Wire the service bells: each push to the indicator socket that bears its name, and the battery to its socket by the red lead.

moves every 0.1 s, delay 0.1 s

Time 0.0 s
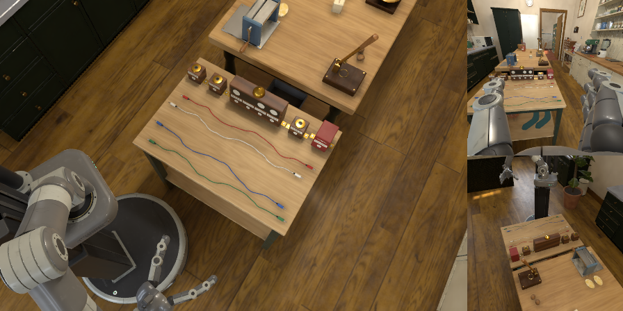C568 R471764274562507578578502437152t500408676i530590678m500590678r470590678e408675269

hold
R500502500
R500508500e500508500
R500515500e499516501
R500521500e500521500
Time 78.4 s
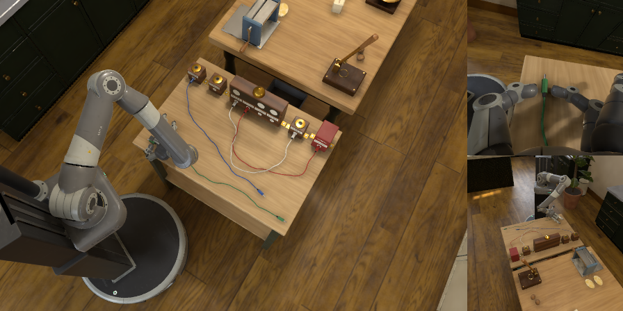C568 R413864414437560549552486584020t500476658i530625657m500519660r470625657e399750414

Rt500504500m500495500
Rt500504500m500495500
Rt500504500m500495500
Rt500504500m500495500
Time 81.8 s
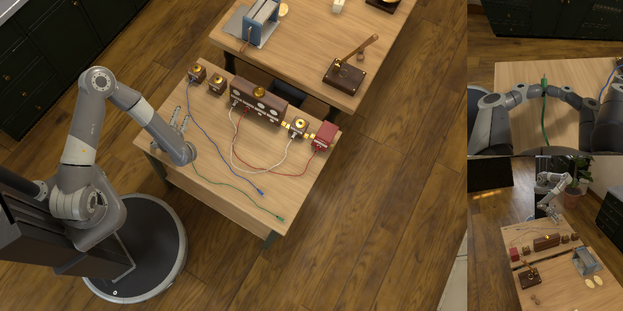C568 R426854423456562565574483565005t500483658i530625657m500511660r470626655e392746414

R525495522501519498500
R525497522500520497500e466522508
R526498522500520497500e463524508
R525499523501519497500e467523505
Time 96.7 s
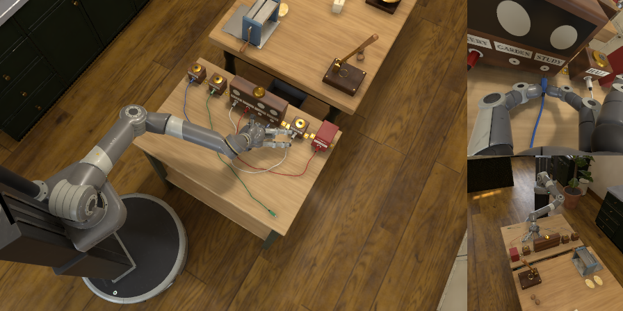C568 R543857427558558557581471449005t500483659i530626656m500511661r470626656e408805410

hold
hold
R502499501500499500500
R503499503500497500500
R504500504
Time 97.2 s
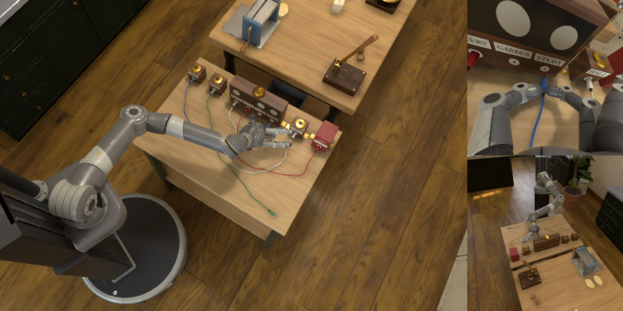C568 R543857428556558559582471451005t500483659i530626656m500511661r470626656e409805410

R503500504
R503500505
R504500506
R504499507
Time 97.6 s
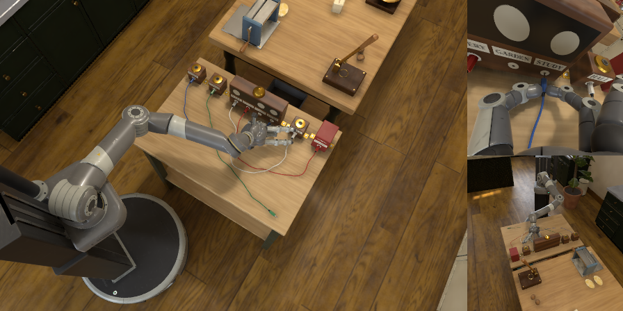C568 R545857430556558559582471451005t500483659i530626656m500511661r470626656e410804410

R503499508
R504498509
R504499510
R504498510
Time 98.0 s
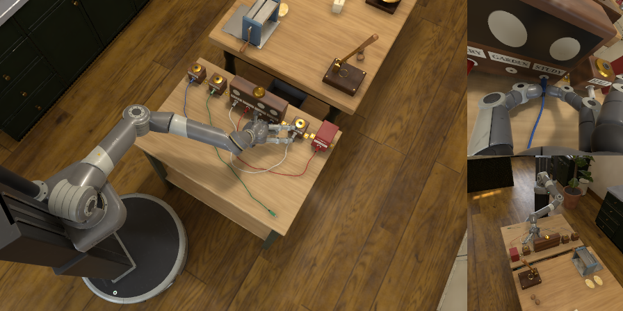C568 R546857432556559558582471451005t500483658i530626656m500511661r470626656e411803410

R504498511
R504499510
hold
hold
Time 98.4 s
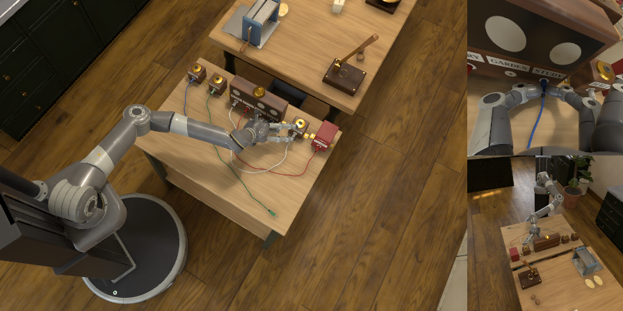C568 R547857433556559558582471451005t500483658i530626656m500511660r470626656e412802410

hold
R501499505t500510495i500501499m500484491
R500498503t500499500i500501500m500499500
R499498502t500498500m500501500e498503500
R498497501t500497500m500503500
R497496497500501500500t500495500i500499501m500504500
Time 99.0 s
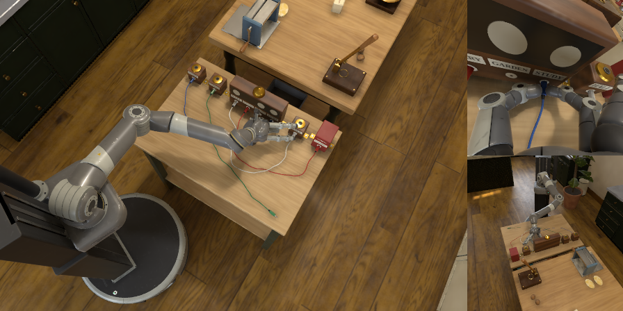C568 R547856434556558559582471451007t500481658i530625656m500512661r470626656e411803410

R496491493500503500500t500492500i500498502m500510500
R494488484501508500500t500486501i500500501m500517500r500499501
R493486475501513500500t500489500m500515499
R493488470501517500500e476492510
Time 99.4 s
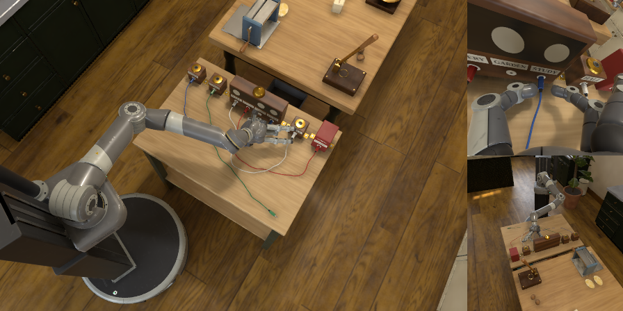C568 R544851427563558553576471441033t500470659i530625656m500526661r470625656e405800413

R493491468502518500500t500497500
R494494466502518500500t500499499i500499501m500501500
R495495465501519500500
R496496465501519500500
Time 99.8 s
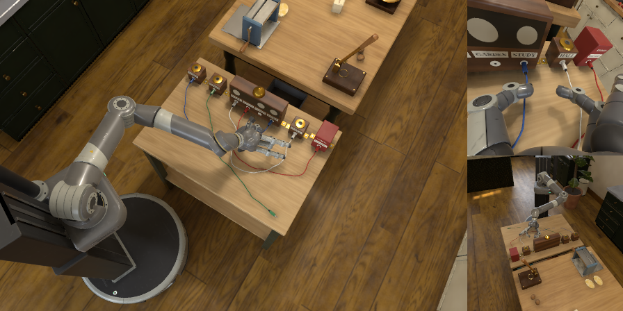C568 R542848411575556535557473422039t500467658i530625657m500530660r470625657e396796416

R495498466501519500500
R496499465501519500500
R496499465501519500500
R497499465501519500500
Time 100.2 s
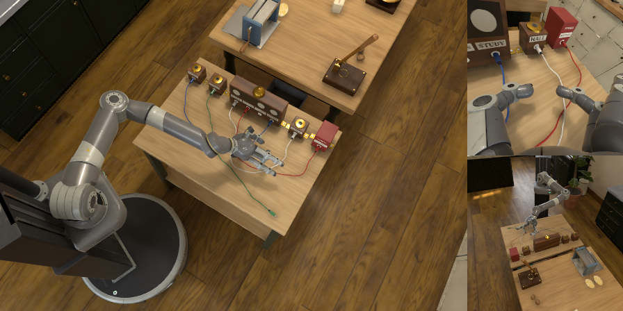C568 R540847398581556517536476410039t500467657i530625657m500530660r470625657e392791418

R498500466501519500500
R498501465501519500500
R498502465501519500500
R498502465501519500500
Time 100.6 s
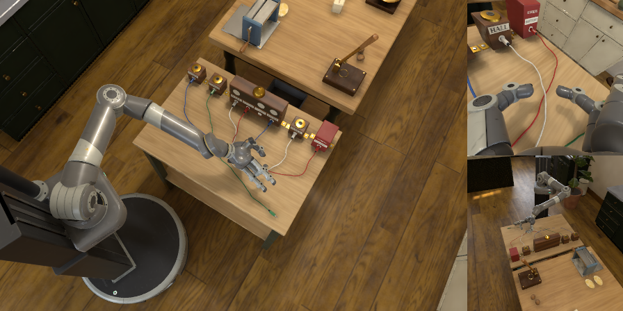C568 R538848380583555492506478403039t500467657i530625657m500530660r470625657e393780419

R499502465501519500500
R499503465501519500500
R500503465501519500500
R500503465501519500500
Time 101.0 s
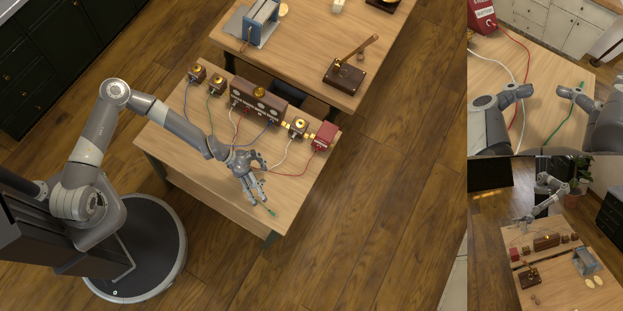C568 R538849366579555473481480404039t500467657i530625657m500530660r470625657e399770418

R500504465502519500500
R501505465502519501500
R502506466502519501500
R502506469502518500500
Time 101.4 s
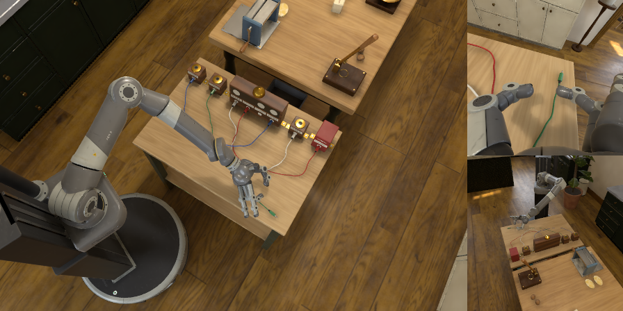C568 R537851350568556454455483412039t500467657i530625657m500530660r470625657e414753409

R502508472501517500500
R502508479501513501500
R503507486501509501500
R502504493e512499491
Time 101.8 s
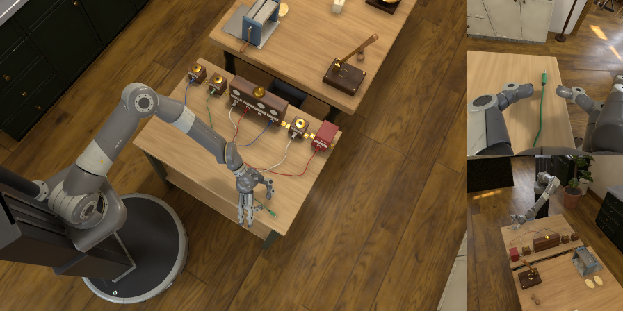C568 R538854338555558440435484425039t500467657i530625657m500530660r470625657e431746398

R501503497500501500500e506499495
Re503500498
hold
hold
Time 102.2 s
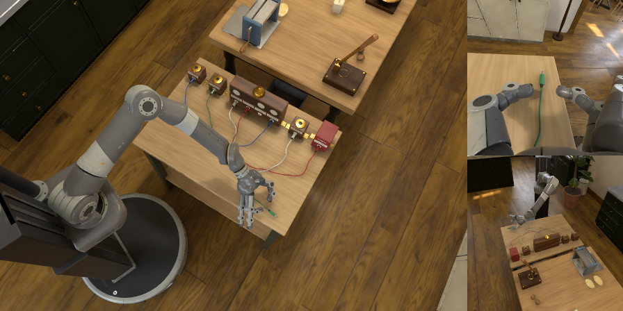C568 R538855337555558439435484426039t500467657i530625657m500530660r470625657e432746396

hold
R503501497t500506500m500495500
R506504494
R510509491m500495500
R513512489t500503500m500495500
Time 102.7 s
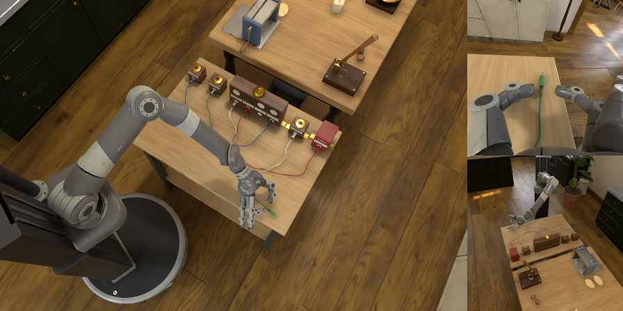C568 R540856336555558439435484426032t500471657i530625657m500527660r470625657e434747396

R511515490t500502500m500495500
R507517494t500502500m500495500
R504512497t500503500m500495500
R502506499t500504500m500495500
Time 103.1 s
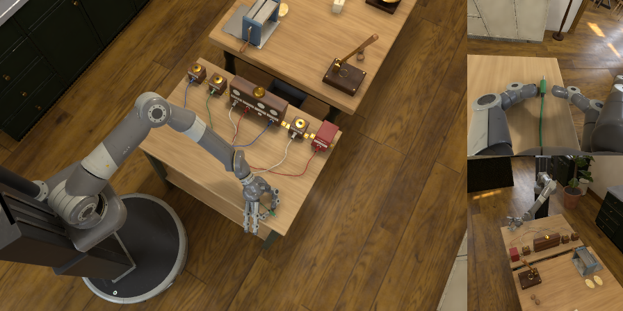C568 R544863332555558439434484426024t500474658i530625657m500521660r470625657e439753394

R500502500t500504500m500495500
Rt500504500m500495500
Rt500504500m500495500
Rt500505500m500495500
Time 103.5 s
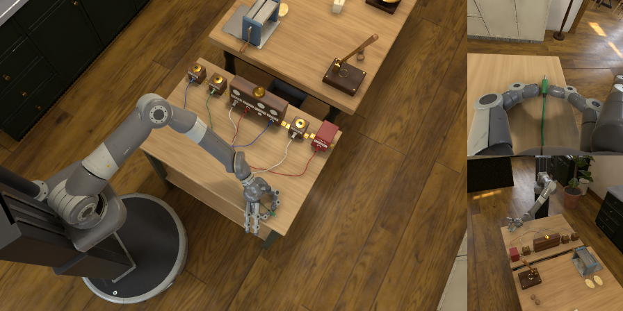C568 R545864332555558440434485426015t500477658i530625657m500515660r470625657e439755394

Rt500505500m500495500
Rt500505500m500498500
Rt500505499m500501500
Rt500503498m500495497r500499501
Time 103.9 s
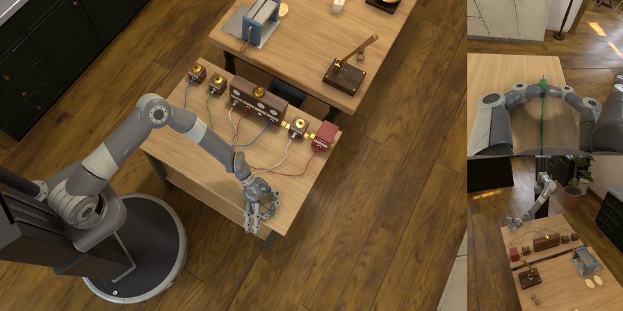C568 R545864332555558440435485426006t500482659i530625657m500511660r470625657e439755394

Rt500508494i500496503m500484490r500494505
Rt500514491i500493506m500474483r500493506
Rt500516489i500493506m500472480r500492506
Rt500518489i500492506m500472480r500492506
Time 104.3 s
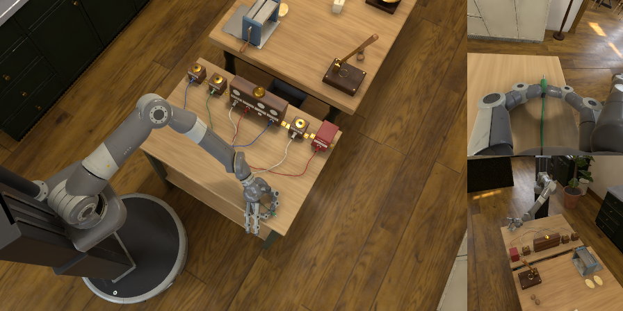C568 R545864332555558440435485426005t500482658i530621660m500511660r470621660e439755394

Ri500492506m500471480r500492506
Ri500492506r500492505
Ri500508494r500508494
Rt500518488i500513490m500472479r500514489
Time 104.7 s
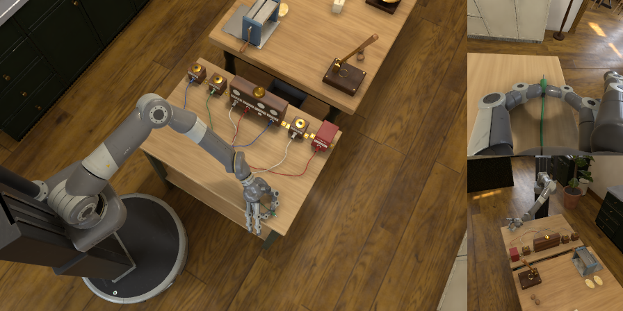C568 R545864332555558440435485426005t500482659i530612667m500510661r470611667e439755394

Ri500510492r500513490
Ri500506494r500508493
Ri500505495
Rr500502498
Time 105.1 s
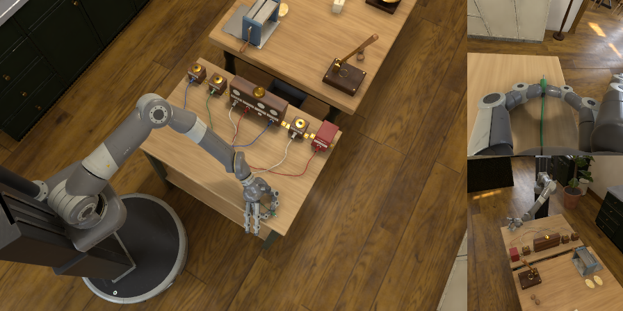C568 R545864332555558439435485426005t500482659i530622659m500510661r470624657e439755394

Ri500506495
hold
hold
hold
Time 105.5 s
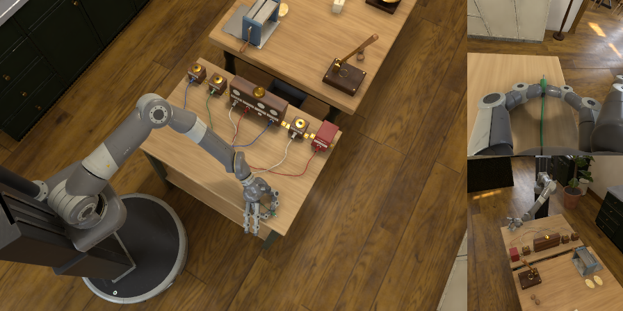C568 R545864332555558439435485426005t500482659i530626656m500510661r470626655e439755394

R500496502500499500500
R499490505500498500500
R496483515500494500500
R493480525500489500500
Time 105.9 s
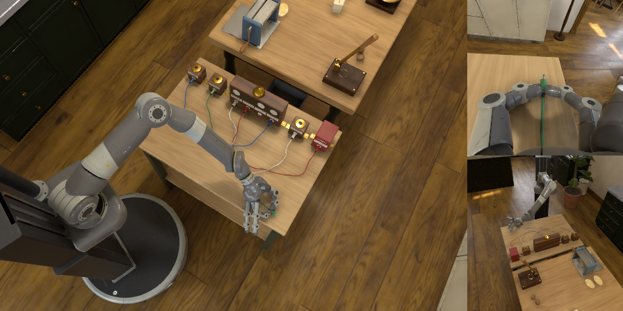C568 R544861334556558441437484424005t500482659i530627654m500510661r470626655e436751396

R491483532500485500500
R491488535501483500500
R491491537501482500500
R491492538500482500500
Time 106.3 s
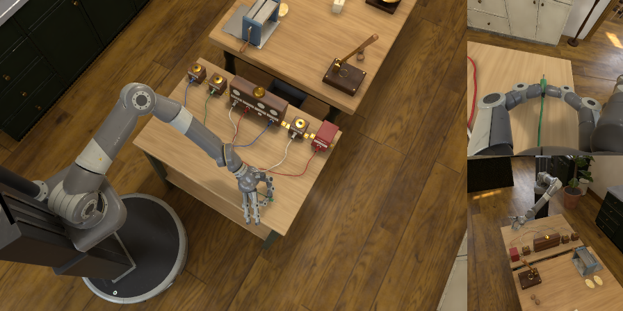C568 R541854349569559457456485411005t500482659i530627654m500510661r470626655e418755408

R491493538500482500500e452543527
R491495538501482500500
R492496538501482500500
R492497538500481500500
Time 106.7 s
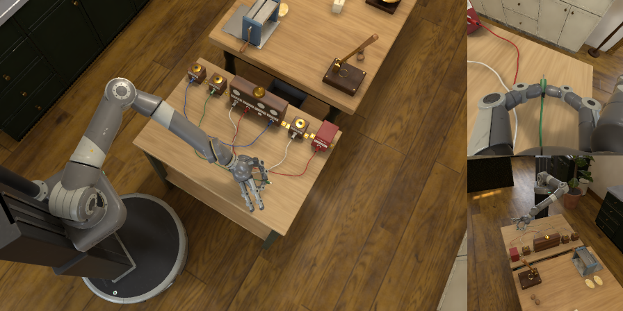C568 R538852364577559475479486403005t500482659i530627654m500510661r470626655e403768416

R492498538500481500500
R493499538501481500500
R493499538501482500500
R493500538501482500500
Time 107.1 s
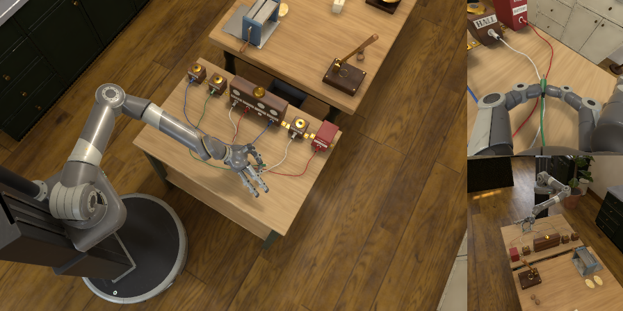C568 R534851382580560497507486401005t500482659i530627654m500510661r470626655e390783419

R494501538501481500500
R495502537501481500500
R495503537501482500500
R495503538501482501500
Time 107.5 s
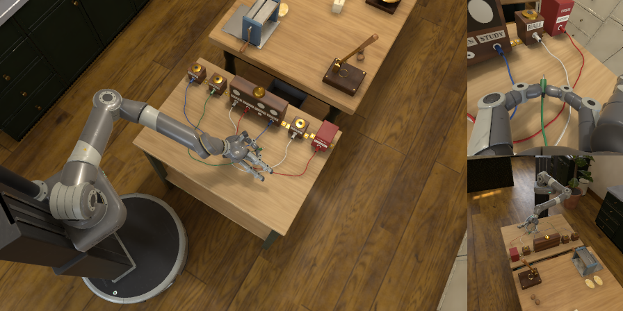C568 R531851402577560523538487408005t500482659i530627654m500510661r470626655e386793419

R496504537501481501500
R497505537502481500500
R498506537502481500500
R499506536501481501500
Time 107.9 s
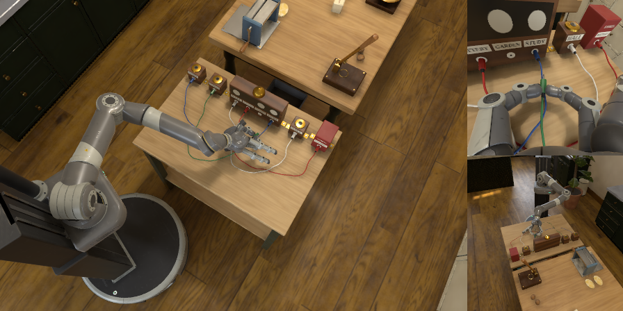C568 R529852420567559544562488422005t500482659i530627654m500510661r470626655e389797417

R501508531501482501500e521511494
R503508525501483501500e523514492
R504507517501487501500
R504506510501492500500
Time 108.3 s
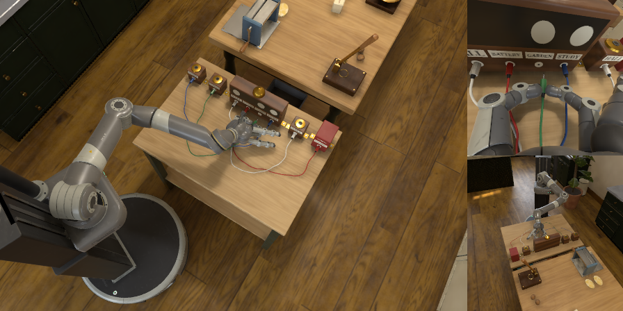C568 R529855432554560559579489439005t500482659i530627654m500510661r470626655e396801415

R503504505501496500500
R502502501
R501501500
hold
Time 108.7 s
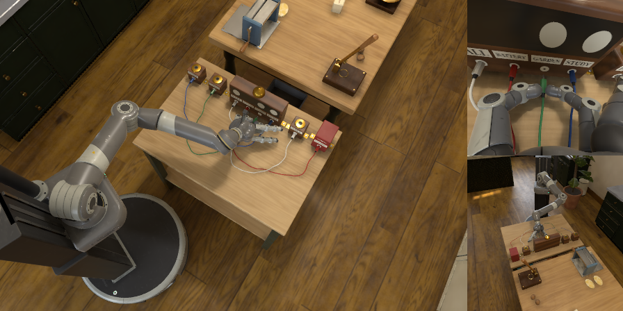C568 R530857436549560563583489446005t500482659i530627654m500510661r470626655e400802414

hold
hold
R503500501
R504499503500499500500
R504499504
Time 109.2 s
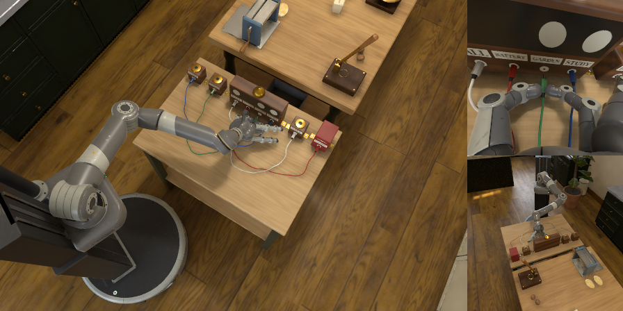C568 R530857436549560564583489446005t500482659i530627654m500510661r470626655e401802413

R504500505
R504500505
R503500506
R503499507
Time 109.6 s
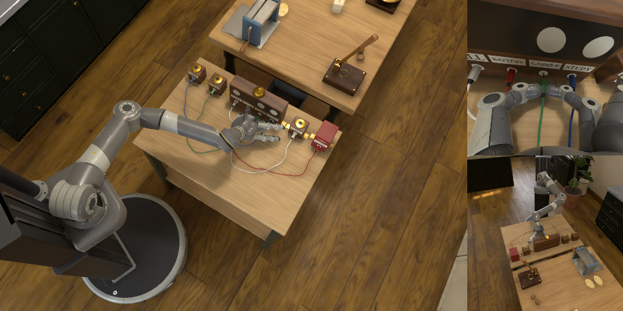C568 R532857438549560564584489446005t500482659i530627654m500510661r470626655e402801413

R504498507
R505498509
R505499509
R504498510e502502499
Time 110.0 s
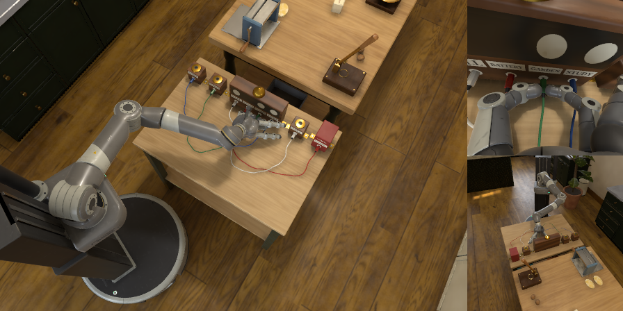C568 R533857440548560564584489446005t500482658i530627654m500510661r470626655e403800413

R505499511e502501499
hold
hold
hold
